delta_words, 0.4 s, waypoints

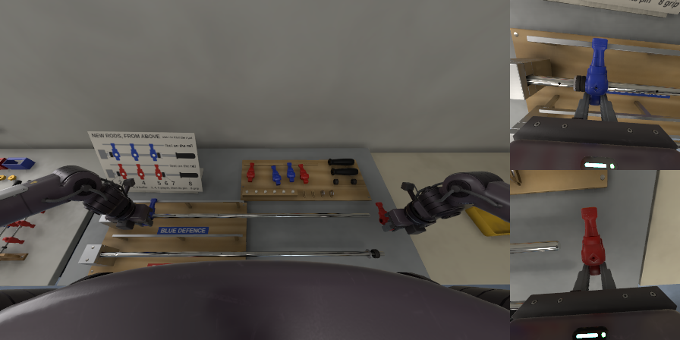R 481 631 176, 0 100 -4, 100 0 3, 19. L -395 632 193, 0 100 0, 100 0 0, 19. Base. Head 0 56. Camera 712, 0 83 56, 100 0 0

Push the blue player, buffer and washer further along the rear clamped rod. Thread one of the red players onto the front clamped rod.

R left 7 down 1 near 91 tipnear 1 cw 1 close 8 L left 11 up 1 away 1 tipaway 0 close 6 B500500500 E500500
